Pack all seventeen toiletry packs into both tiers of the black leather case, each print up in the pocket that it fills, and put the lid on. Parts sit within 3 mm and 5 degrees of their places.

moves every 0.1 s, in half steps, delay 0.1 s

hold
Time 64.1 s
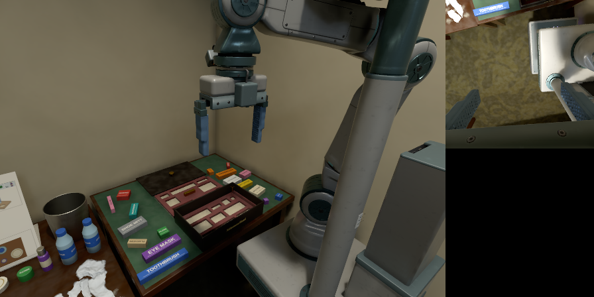C524 R504545352499600500584501553110e587507376

E500502
E500506
E500508
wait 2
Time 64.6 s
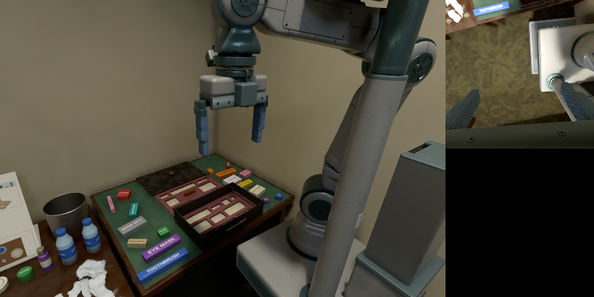C524 R504545352499600500584501553110e587507376

hold
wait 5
Re496498514
Re494496525
Re494496525
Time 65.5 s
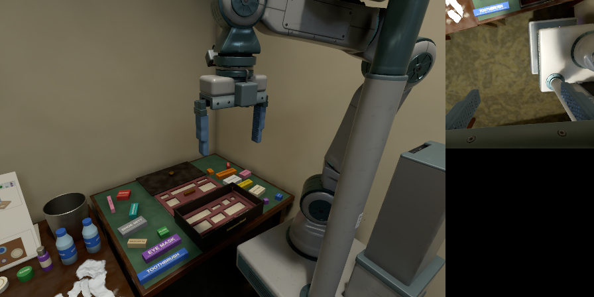C524 R504545352499600500584501554110e586507378

Re493498522
Re494498520
hold
hold
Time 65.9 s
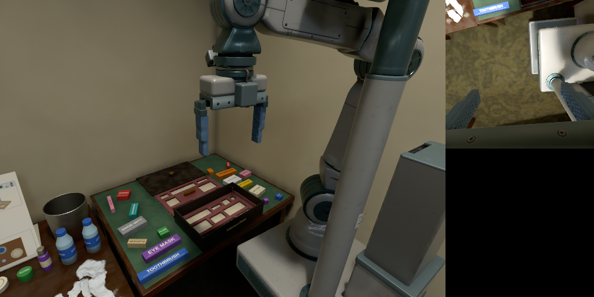C524 R504545352499600499584501554110e585506382

hold
B498500504
B491500517
B483499535
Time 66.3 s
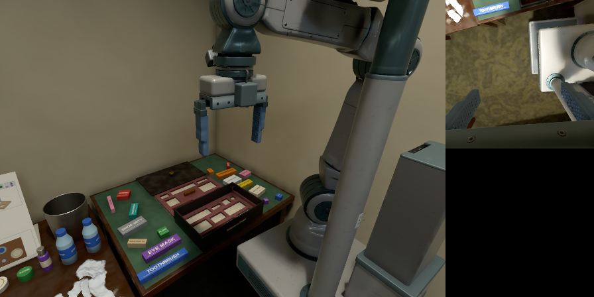C524 R504545352499600499584501554110e585506382

B478499547
B479499544
B485500528
hold
